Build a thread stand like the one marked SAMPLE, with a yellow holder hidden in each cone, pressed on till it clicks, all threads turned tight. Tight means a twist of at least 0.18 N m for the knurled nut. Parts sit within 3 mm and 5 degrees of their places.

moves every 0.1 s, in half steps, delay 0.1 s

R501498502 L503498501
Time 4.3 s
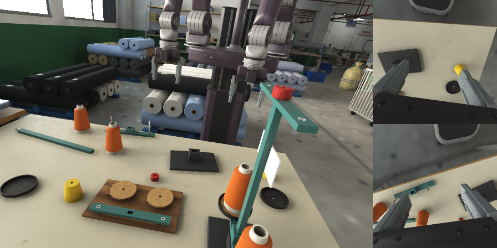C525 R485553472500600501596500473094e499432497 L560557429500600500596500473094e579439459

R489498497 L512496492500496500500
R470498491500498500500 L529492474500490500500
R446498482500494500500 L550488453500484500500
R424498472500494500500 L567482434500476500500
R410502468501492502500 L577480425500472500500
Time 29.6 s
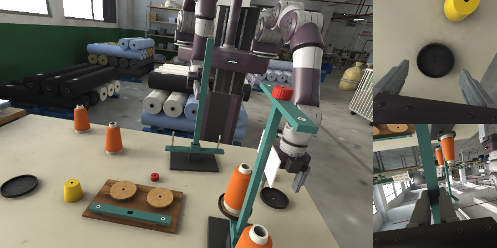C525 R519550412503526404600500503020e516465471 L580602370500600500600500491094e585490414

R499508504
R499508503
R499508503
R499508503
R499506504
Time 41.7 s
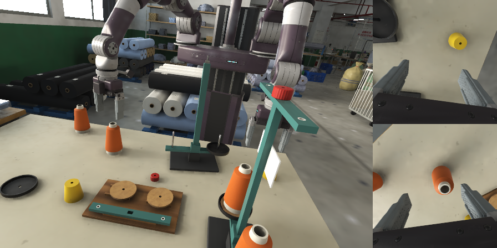C525 R439578425501600500584500446094e464470465 L571579390500600500598500479094e578460423

B518479513
B525471518
B532464522
B537458525
B541454528
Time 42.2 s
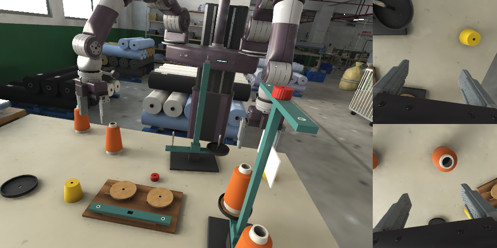C525 R427578412500600500587500452094e452470455 L561579385500600500599500485094e568461419

B544451530
B545450531
B545449532
B544451531
B541454528
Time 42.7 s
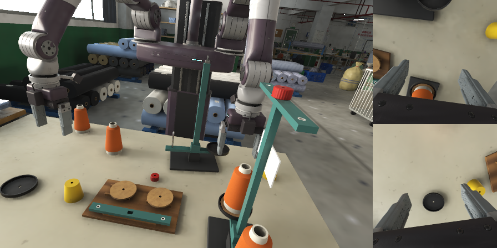C525 R407578386501600501592500462094e428470433 L544580375500600500600500497094e547461410

B537459525
B531465522
B524472517
B517480512
B510489507
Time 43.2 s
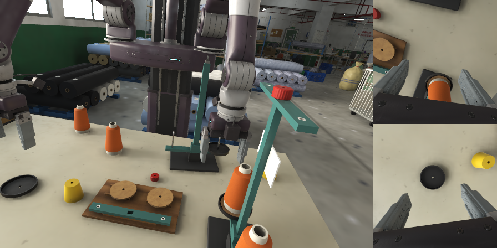C525 R395579366501600501595500469094e411470413 L531580366501600500600499504094e531460401

hold
hold
hold
hold
hold
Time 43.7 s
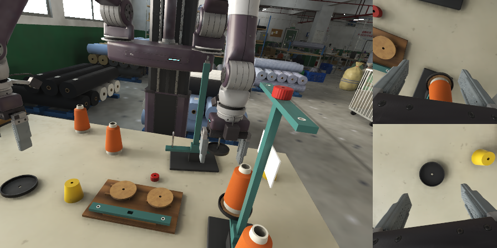C525 R395578365500600501595500470094e408470410 L531579365500600500600500505094e529460399

hold
hold
hold
R499520504
R497548503
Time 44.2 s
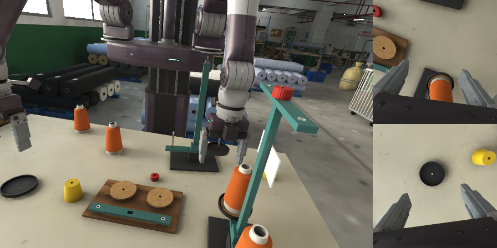C525 R394579365500600500595500470094e408470410 L531579365500600500600500505094e529460399

R495576504
R493594504
R492602507498502501500
R494594506
R495578506
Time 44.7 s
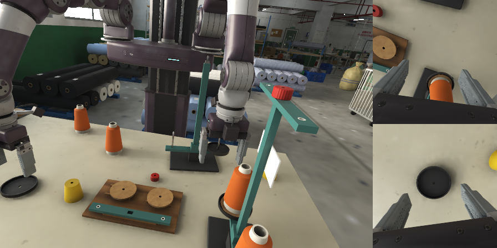C525 R393601366501600501595500469094e407488408 L531579365500600500600500505094e529460399

R499562503
R500542500
R500524500
R501510502
hold
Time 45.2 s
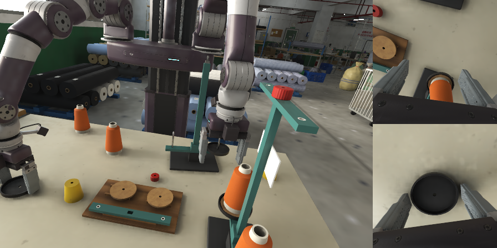C525 R392614366500600501595500469094e407503409 L531579365500600500600500505094e529460399

hold
hold
R499498503
R499498503500500500460
R501498502500500500460
R501498502500500500460
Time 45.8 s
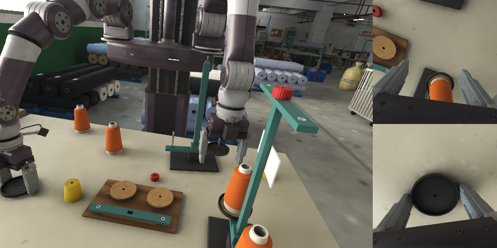C525 R392614366500600500595500469084e406503409 L531579365500600500600500505094e529460399

R501498502500500500490
R501484502500500500490
R501462502500500500490
R513440508500496500500
R540430521500488500500
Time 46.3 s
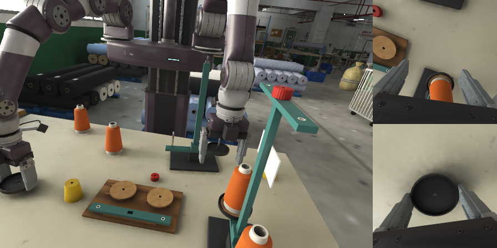C525 R392609366500600500595500469084e406500408 L531580365500600500600500505094e529460399

R569434533500480500500
R589446541502474499500
R598458544502472499500
R601462546502470499500
R601462546502470499500
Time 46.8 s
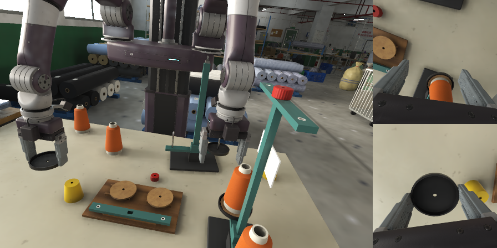C525 R412595375499600499599501489084e417478408 L531580365500600500600500505094e529460399

R601462546502470499500
R601462546501470497500
R601462546501470497500
R601462546502470499500
R601464546502472499500
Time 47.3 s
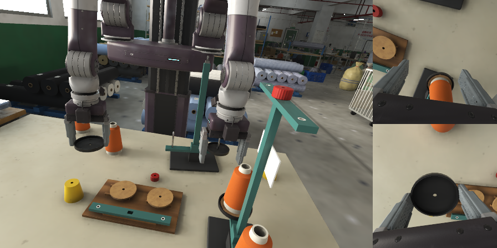C525 R438585386499600499599501516084e435464412 L531580365500600500600500505094e529460399

R601464546501472497500
R599464548501470497500
R601468548502470499500
R604476549502470499500
R604488549502470499500
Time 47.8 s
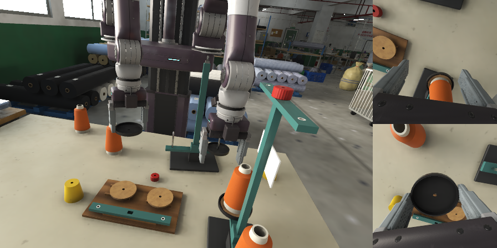C525 R464577398499600500591501541084e454454421 L531580365500600500600500505094e529461399

R606498548501468497500
R603508547501470497500
R599514546501472497500
R584516540501476497500
R562512531501482497500
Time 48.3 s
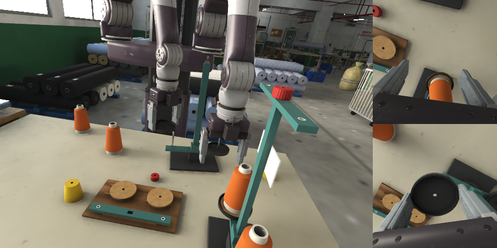C525 R491578410499600500577501563084e472456430 L531580365500600500600500505094e529461399

R537508518499488498500
R516504510
hold
hold
hold
hold
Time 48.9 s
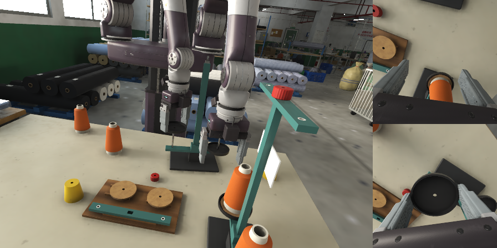C525 R497580413499600500573500569084e478458433 L531580365500600500600500505094e529461399

hold
R496498501
hold
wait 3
R498502501
R496506501
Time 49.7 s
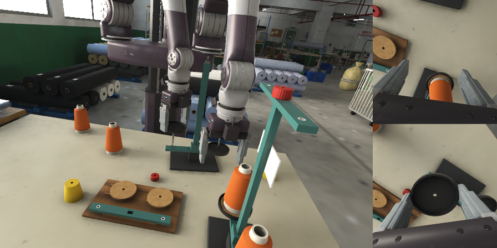C525 R497580412499600500573500569084e478458433 L531580365500600500600500505094e529461399

R496506501
R499506503
R499508503
R499508503
R499508503
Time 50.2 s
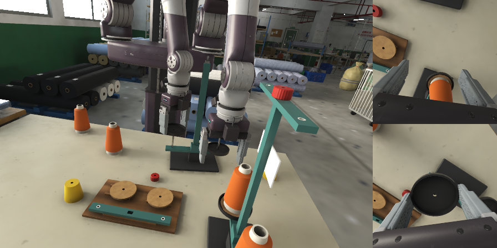C525 R497582412499600500573500569084e478460433 L531580365500600500600500505094e529461399

R499508503
R499508503
hold
R499502503
hold
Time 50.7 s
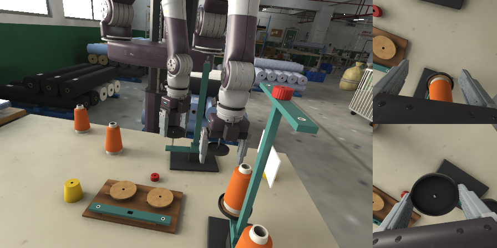C525 R497584412499600500573500569084e479462432 L531580365500600500600500505094e529461399

hold
hold
R498512501
R498528501
R499542503
R499546503
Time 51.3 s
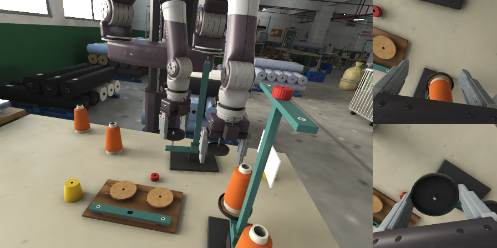C525 R497587412499600500573500569084e480465431 L531580365500600500600500505094e529461399

R499544503
R497536503
R499524503
R499514503
R499506503
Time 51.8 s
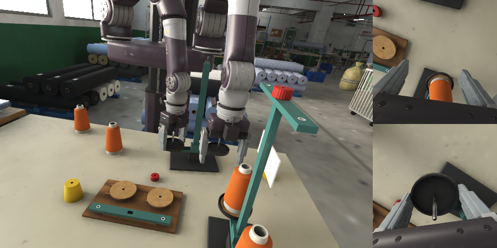C525 R497598412499600500573500569084e481474429 L531580365500600500600500505094e529461399

R499500503500500500510
hold
hold
hold
R499494503
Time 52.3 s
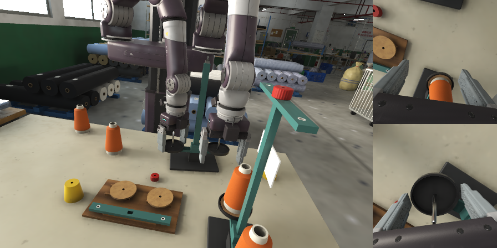C525 R497599412499600500573500569094e482475429 L531580365500600500600500505094e529461399

R499474503
R498448501
R491422490500504500500
R483406478500508500500
R467412456502514499500
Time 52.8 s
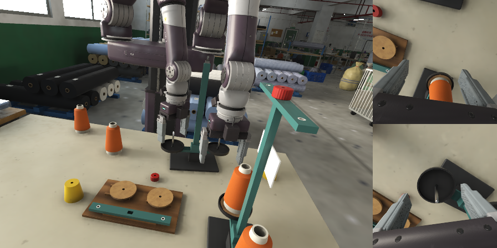C525 R496587411500600500574500567094e479466431 L531580365500600500600500505094e529461399

R452432435502520499500
R443472421500524500500
R440510416501526502500
R440540416501524502500
R441556420500524500493
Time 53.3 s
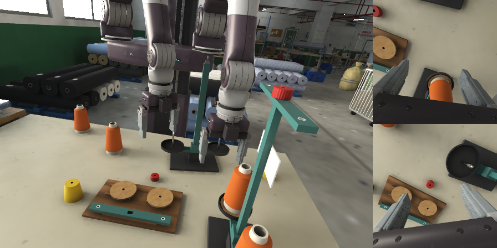C525 R484578392500600501585499552094e467459424 L531580365500600500600500505094e529461399

R442562422498524501500
R443560426498522501500
R445558425498522501500
R448554430498520501500
R460544446496516501500
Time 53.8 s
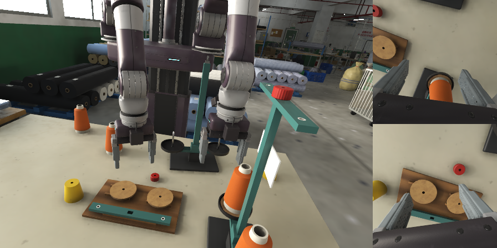C525 R470594372500600502594499533087e457478411 L531580365500600500600500505094e529460399

R471530463496510501500
R484514482
R494502495497502499500
hold
hold
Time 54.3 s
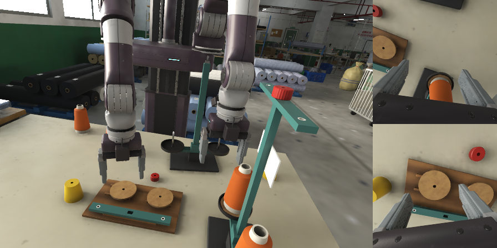C525 R465600365501600501596499527087e453488408 L531580365500600500600500505094e529460399

R496518501
R496536501498500501500
R498544501
R498540501
R498530501
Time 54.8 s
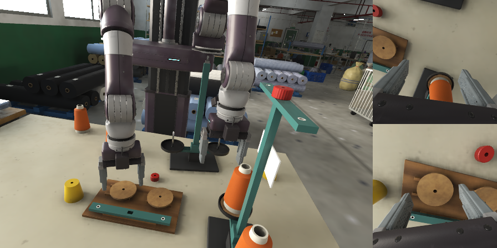C525 R465607365500600501596500527087e453494408 L531580365500600500600500505094e529460399

R499520503
hold
R499502503
hold
hold
R499498503500500500460
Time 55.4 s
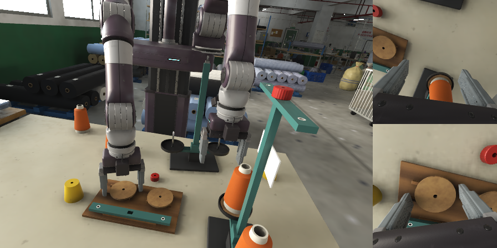C525 R465611365500600500596500527087e453499408 L531580365500600500600500505094e529460399

R499498503500500500460
R499498503500500500460
R499498503500500500490
R499494503500500500490
R499478503500500500490
R499456504
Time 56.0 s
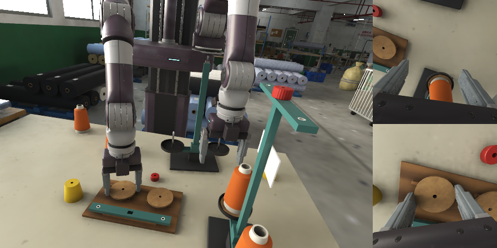C525 R465611365500600501596500527073e453499408 L531580365500600500600500505094e529460399

R510434518500496500500
R522422535500490500500
R534428554501484502500
R545438570503480501500
R550446577503478501500
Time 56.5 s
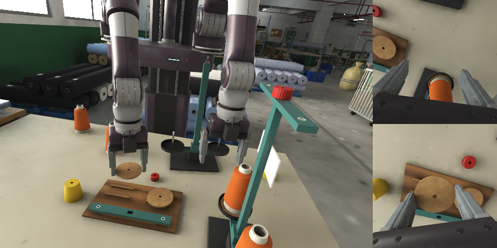C525 R469595371500600499594501533073e456480410 L531580365500600500600500505094e529460399

R550446577502478499500
R550446577502478499500
R550448578502478499500
R553458582502476499500
R556472583502476499500
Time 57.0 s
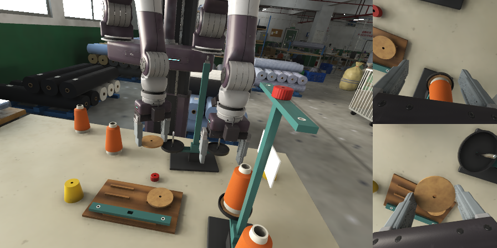C525 R482581391499600499586501551073e466462421 L531580365500600500600500505094e529461399

R554490584503478501500
R550506577502480499500
R538514559502484499500
R525514540502488499500
R513508521
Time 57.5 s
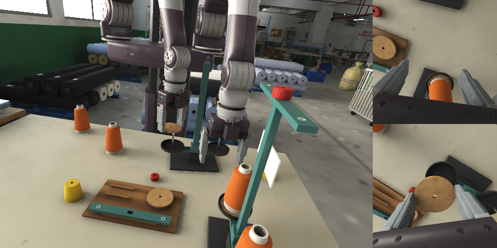C525 R495579410499600499575501566073e476458432 L531580365500600500600500505094e529461399

hold
hold
hold
R499500503
R499502503
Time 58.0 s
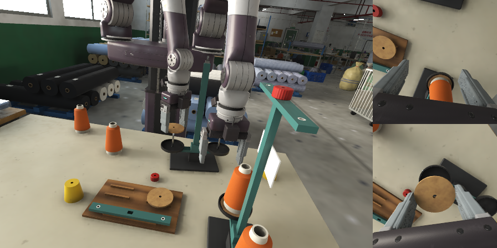C525 R497581412499600500573500568073e478459433 L531580365500600500600500505094e529461399

R499504503
R499506503
R499506503
R499506503
R499508503
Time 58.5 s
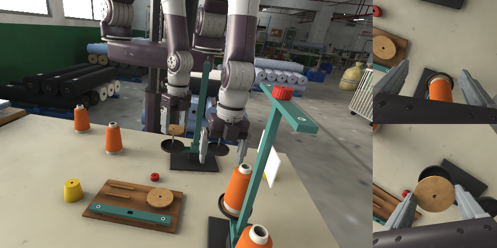C525 R497582412499600500573501568073e478460433 L531580365500600500600500505094e529461399

R499508503
R499508503
R499508503
hold
hold
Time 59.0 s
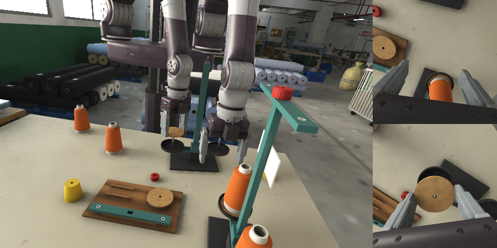C525 R497585412499600500573501568073e479463432 L531580365500600500600500505094e529461399

R499500503
hold
hold
R498516501
R498536501
